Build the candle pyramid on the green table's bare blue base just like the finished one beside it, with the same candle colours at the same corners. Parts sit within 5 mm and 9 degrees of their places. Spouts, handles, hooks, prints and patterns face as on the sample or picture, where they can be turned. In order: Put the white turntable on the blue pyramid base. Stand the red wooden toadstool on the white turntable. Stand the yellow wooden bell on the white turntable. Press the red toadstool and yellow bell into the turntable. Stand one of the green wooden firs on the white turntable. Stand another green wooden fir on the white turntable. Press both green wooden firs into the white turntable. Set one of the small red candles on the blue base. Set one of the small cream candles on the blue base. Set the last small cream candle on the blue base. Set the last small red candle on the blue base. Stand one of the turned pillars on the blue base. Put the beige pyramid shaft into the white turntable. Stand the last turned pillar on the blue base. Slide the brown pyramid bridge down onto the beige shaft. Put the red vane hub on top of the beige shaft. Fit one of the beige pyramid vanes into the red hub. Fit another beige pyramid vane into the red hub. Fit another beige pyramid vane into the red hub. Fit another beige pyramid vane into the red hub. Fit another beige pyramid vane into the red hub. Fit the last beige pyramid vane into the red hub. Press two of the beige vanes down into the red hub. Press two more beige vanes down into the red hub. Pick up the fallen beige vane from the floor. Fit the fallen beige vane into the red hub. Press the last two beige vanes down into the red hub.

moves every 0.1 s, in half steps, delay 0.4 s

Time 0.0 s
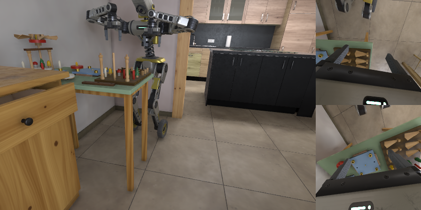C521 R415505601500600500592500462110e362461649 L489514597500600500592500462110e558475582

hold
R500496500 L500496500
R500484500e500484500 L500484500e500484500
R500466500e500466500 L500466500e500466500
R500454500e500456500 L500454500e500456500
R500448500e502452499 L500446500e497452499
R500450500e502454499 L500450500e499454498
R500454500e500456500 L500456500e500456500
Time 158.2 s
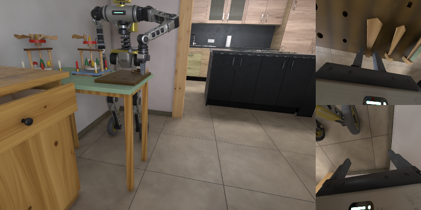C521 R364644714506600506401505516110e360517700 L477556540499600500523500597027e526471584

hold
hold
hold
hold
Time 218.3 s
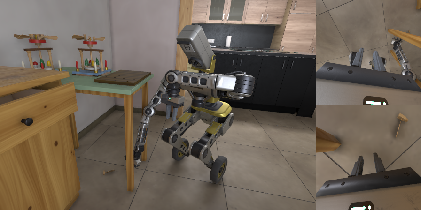C521 R449743516462592493428475564030e487626541 L517595446500600500427500568028e582540416

hold
hold
R477490500499504503500
R452478501500508507500
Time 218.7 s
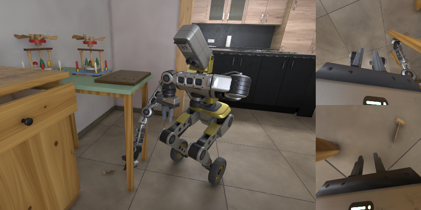C521 R447743515462592493428475565030e486626541 L515595446500600500427500568028e580540414

R430466505499512510500
R420460507497516511500
R412454509496518512500
R415456510493516511500
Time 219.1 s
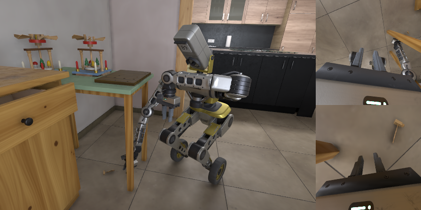C521 R442740515459591494431474567030e485625541 L515595446500600500427500568028e580540414

R416456512492514510500
R423458512492512510500
R439466511491508508500
R460480508491504505500
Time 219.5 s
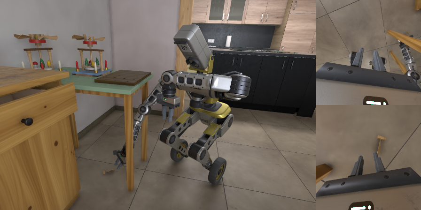C521 R424731517451587497442471576030e479621542 L515595446500600500427500568028e580540414

R479490504
hold
hold
hold
